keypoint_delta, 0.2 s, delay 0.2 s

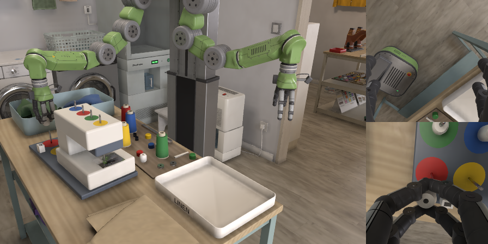R -575 521 1229, 0 100 0, 79 0 -61, 0, tips 20 -1 146, 18 5 146, -18 1 145, -18 -6 146. L 388 424 1129, 0 100 0, -14 0 -99, 126, tips 18 74 147, 18 -74 147, -18 -74 147, -18 74 147. Base. Camera 1422, 1 39 92, 100 -1 0

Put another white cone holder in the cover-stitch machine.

R510518495501499500501499500t499511494i500481490m500483491r500519490 L501500500 B500500500
